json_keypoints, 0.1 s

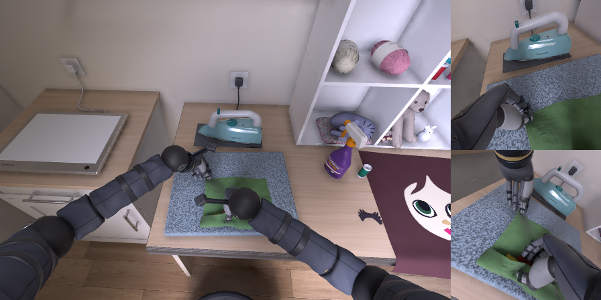R 415 -10 786, -18 11 -98, 98 -2 -18, 29, tips 16 26 124, 21 69 126, 4 70 125, -12 69 122, -27 68 110. L 553 62 795, -15 -38 -91, -96 -14 22, 0, tips 16 -41 125, 22 -52 126, 4 -48 125, -13 -47 122, -28 -49 109. Base. Head 0 50. Camera 127 0 1448, 64 0 -77, 0 -100 0
{"right": {"points": [436.7, -22.7, 902.9, 391.1, -9.3, 790.1, 439.0, -10.1, 781.1], "thumb": [15.9, 26.0, 124.1], "index": [21.2, 69.4, 125.5], "middle": [4.2, 70.0, 125.1], "ring": [-12.5, 69.2, 121.9], "little": [-27.4, 68.0, 109.7]}, "left": {"points": [571.7, 108.5, 903.9, 543.6, 61.0, 796.9, 562.8, 63.9, 792.4], "thumb": [15.9, -40.7, 125.0], "index": [22.1, -52.2, 126.1], "middle": [4.2, -48.0, 125.4], "ring": [-12.8, -47.5, 122.0], "little": [-27.7, -49.1, 109.5]}, "base": [0.0, 0.0, 0.000], "head": [0.000, 0.874]}

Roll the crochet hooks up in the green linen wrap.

{"right": {"points": [436.3, -22.6, 901.5, 393.6, -9.3, 788.1, 435.9, -10.1, 780.3], "thumb": [14.9, 29.2, 123.2], "index": [21.2, 67.2, 124.4], "middle": [4.2, 68.3, 125.0], "ring": [-12.5, 69.0, 121.9], "little": [-27.4, 66.7, 109.7]}, "left": {"points": [571.8, 108.7, 903.8, 543.6, 61.2, 796.8, 562.9, 64.0, 792.4], "thumb": [16.5, -56.8, 118.9], "index": [20.5, -41.9, 122.2], "middle": [4.8, -43.9, 123.4], "ring": [-12.8, -47.4, 122.0], "little": [-27.6, -49.2, 109.4]}, "base": [-0.1, 0.0, 0.000], "head": [0.000, 0.872]}
